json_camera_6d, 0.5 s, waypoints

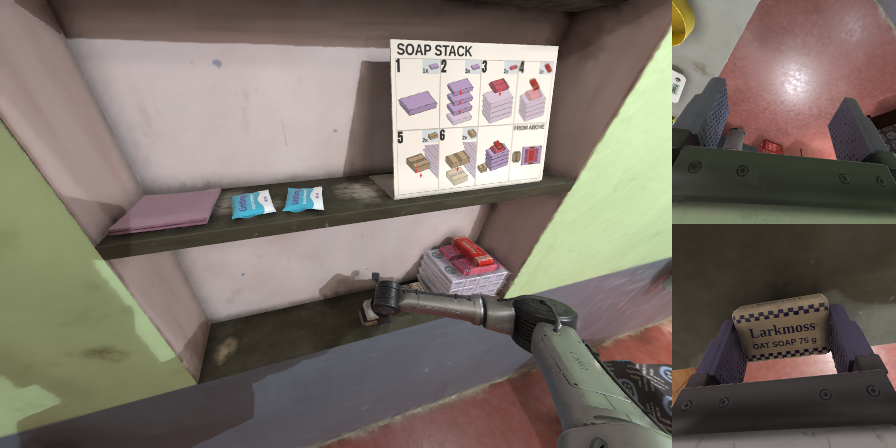R 129 309 756, -8 61 79, 97 -14 21, 73. L -506 317 74, 0 84 54, 74 -37 57, 94. Head -42 33. Camera 715, 0 -84 -54
{"right": {"position": [0.129, 0.309, 0.756], "rotation": [-0.237, -0.780, 0.578, 0.968, -0.138, 0.210], "gripper": 0.073}, "left": {"position": [-0.506, 0.317, 0.074], "rotation": [-0.675, -0.402, 0.619, 0.738, -0.367, 0.566], "gripper": 0.094}, "head": [-0.740, 0.576]}

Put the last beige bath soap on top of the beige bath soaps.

{"right": {"position": [0.171, 0.276, 0.773], "rotation": [0.230, -0.780, 0.581, 0.970, 0.134, -0.205], "gripper": 0.061}, "left": {"position": [-0.506, 0.317, 0.074], "rotation": [-0.675, -0.402, 0.619, 0.738, -0.367, 0.566], "gripper": 0.094}, "head": [-0.740, 0.576]}
